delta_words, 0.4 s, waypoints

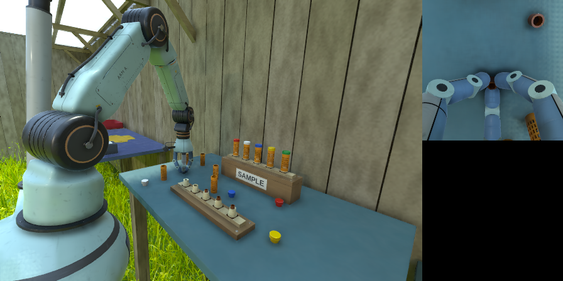R -119 330 830, 0 100 -1, -19 1 98, 7, tips 0 -12 147, 10 6 146, -10 5 147. Base. Camera 346, 1 22 97, 100 -2 0

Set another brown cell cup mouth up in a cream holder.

R right 3 up 2 near 5 close 7t500504498i495497497m505497497 B500500500
